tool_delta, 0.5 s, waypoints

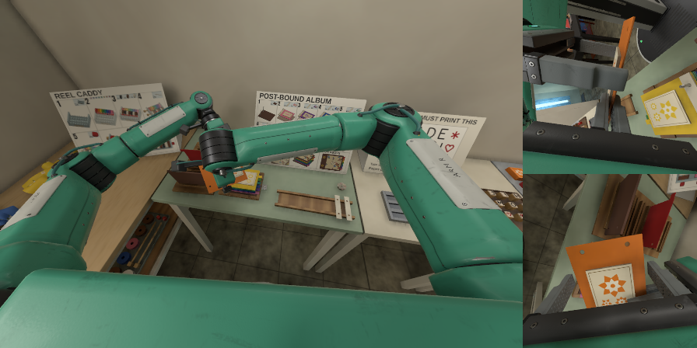R -132 421 353, -23 86 45, -38 -50 77, 110. L -98 409 403, 49 49 -72, -22 87 45, 5. Camera 1391, 0 77 64, 100 0 0

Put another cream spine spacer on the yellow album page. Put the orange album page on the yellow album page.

R500500500500500500484 L500500500500501500514
